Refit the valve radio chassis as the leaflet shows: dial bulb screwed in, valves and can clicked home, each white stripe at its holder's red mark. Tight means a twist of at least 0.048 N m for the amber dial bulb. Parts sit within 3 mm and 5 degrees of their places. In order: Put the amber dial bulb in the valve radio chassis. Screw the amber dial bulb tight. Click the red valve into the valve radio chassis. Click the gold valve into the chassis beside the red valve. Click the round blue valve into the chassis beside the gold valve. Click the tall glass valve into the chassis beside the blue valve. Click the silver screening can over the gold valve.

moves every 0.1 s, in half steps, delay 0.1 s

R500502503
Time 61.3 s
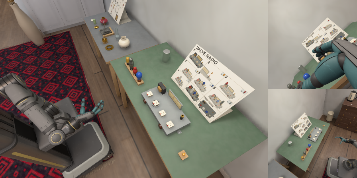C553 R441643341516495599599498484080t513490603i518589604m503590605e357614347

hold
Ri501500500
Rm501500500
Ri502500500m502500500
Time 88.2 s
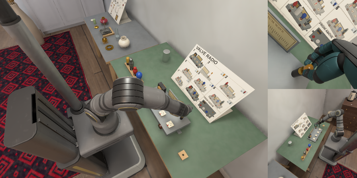C553 R563684339499600501596501527006t512528604i520547605m505548605e488576317

R500500500498612499500
R498500499497618501500
R497502501497624501500
R497502501499628502500
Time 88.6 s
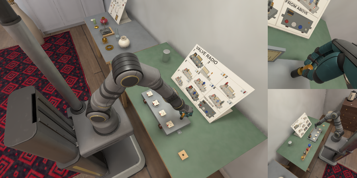C553 R563683339500600501591500458007t513528604i520547605m505547605e489576330

R496502502499630502500
R496502502500630500500
R496502502499630502500
R496502502500626500500
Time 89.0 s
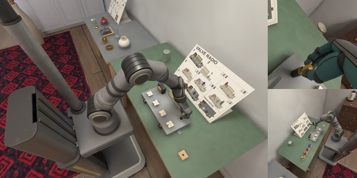C553 R563684339500600501533500406007t513528604i520547605m505547605e499585335

R496502502499610502500
R496502502500588500500t501511497i499496499m500495498
R496502502500556500500t500503499i500499499m500498499
R494502501500528500500t500499500i500501500m500500499
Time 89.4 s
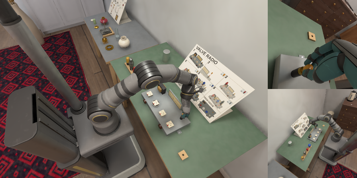C553 R563684339500600500469500405007t512528604i520547605m505548605e506595337

Rt500498500m500501500
R496500502500496500500t500498500i500502500m500502500
R496500502500468500500t500497500i500502500m500502500
R496500502500436500500t500496500i500506500m500506500
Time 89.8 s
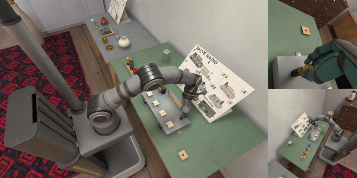C553 R563684339500600500463500407011t512525604i520549605m505550605e506595337

R497500501498402499500t500498500i500507500
R497500501499382497500i500505500
R497500501501372498500
R494500501500370500500m501501500
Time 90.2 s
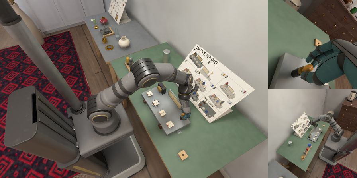C553 R564684339500600500522500402020t512523604i520556605m505555605e498584335

R496500502500370500500m501500500
R496500502498370499500
R496500502501372498500
R494502501500374500500e487486452
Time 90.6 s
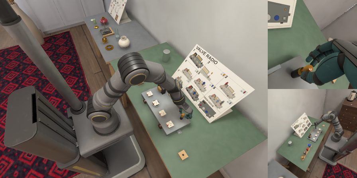C553 R564684339500600499585499448020t512523604i520556605m506556605e489576330

R491502499502380501500
R491504499501384503500
R492502497502382501500
R497500498503378499500
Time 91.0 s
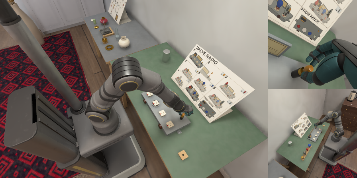C553 R563684339499600499598501519020t512523604i520556605m506555605e488576314

R502496497504374498500e531568376
R503494495504372498500
R502496497504370498500
R501498498503370499500
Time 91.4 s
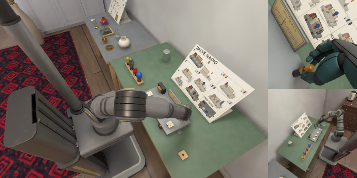C553 R563684339500600499556501583020t512523604i520556605m506555605e492586297

R499500497502370501500
R500500500500370500500
R498502499500370500500
R497500501500372500500t500501500m500499500
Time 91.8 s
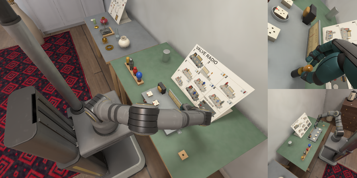C553 R563684339500600500479500598020t512523604i520556605m506555605e504600298

R497500501500384500500t500505500i500496500m500495500
R496500502500402500500
R496502502500434500500t500504500m500495500
Rt500504500i499496500m500495500
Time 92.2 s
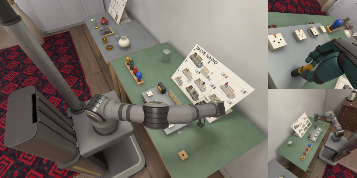C553 R563684338500600500421500562013t512527604i520553605m506551605e512609307

R494500501500490500500t500499500m499500500
R494500501i500496501m500501500
Ri500496500
Ri500495500
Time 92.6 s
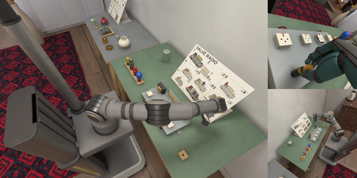C553 R563684339500600500416500555012t513526605i520549606m505551606e513610308

Rt500503499i500498499m500498499
Rt501508498i499496498m500496498
R496500502500520500500t501509498
R496500502500546500500i499495499m500496499
R496500502500580500500t501509497i499494498m499495498
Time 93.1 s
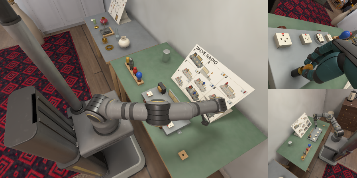C553 R563684339500600500420500560008t513528604i520548605m506550605e512609306

R496500502500606500500t501510497
R496500502500624500500
R496500502501630498500i498494498
R496500502501630498500t501512496i498493497m500495498
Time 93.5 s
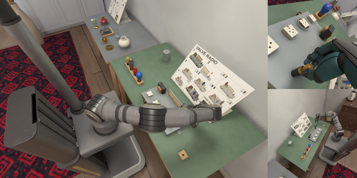C553 R563684339499600499472500596007t513528604i521547605m505549605e502598297

R496500502501630498500t501514495
R497500501501630498500t501515495i498492497m500494498
R497500501501630498500
R497500501500630500500
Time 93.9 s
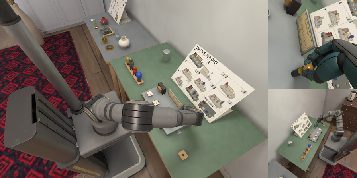C553 R563684339500600500549500587007t512528604i521547605m505548605e492585297

R497502501500630500500i498493497
R497502501498626499500
R497500501499622497500e504470640
R499498502498618496500e507488628
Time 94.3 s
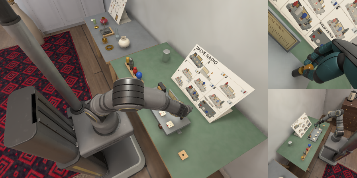C553 R563684339499600501596501527006t512529604i521547605m505549605e488576316

R500498500499620497500
R500500500497622501500t503516495m500494497
R498500499499626502500
R497502501499628502500
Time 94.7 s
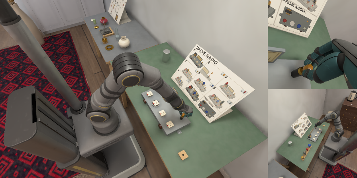C553 R563684339501600501589500454007t512528604i520546605m505548605e490577330

R496502502499630502500
R496500502499630502500
R496500502499630502500
R496500502499624502500
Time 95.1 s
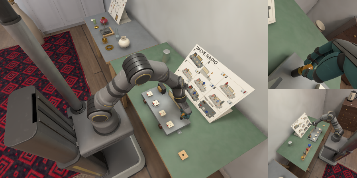C553 R563684339500600501529501404007t513528605i521547605m506548605e499586335

R496500502498606499500
R496500502498582499500t501510497i499496499m499497499
R496500502500550500500t500501500i500499500m500499500
R497500501500524500500t500499500i500501500m500501500
